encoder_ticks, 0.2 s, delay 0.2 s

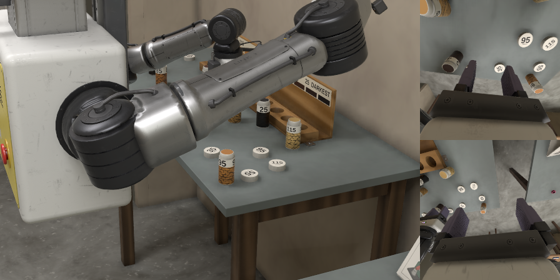R joints 108 2 -92 63 -73 97 -118, 577 52 1120, 0 0 -100, 0 -100 0, 94. L joints 50 52 -37 114 72 -114 46, 478 322 949, 5 0 -100, 0 -100 0, 51. Torso joints 428. Base. Camera -178 -1073 1518, 36 84 -41, 92 -39 1
3281,2071,1001,2763,1217,3153,700,94,2616,2639,1625,3341,2866,753,2572,51,428,0,0,2048

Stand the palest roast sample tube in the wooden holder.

3280,2072,1002,2763,1217,3153,700,94,2700,2494,1551,3168,2759,777,2527,51,428,0,0,2048
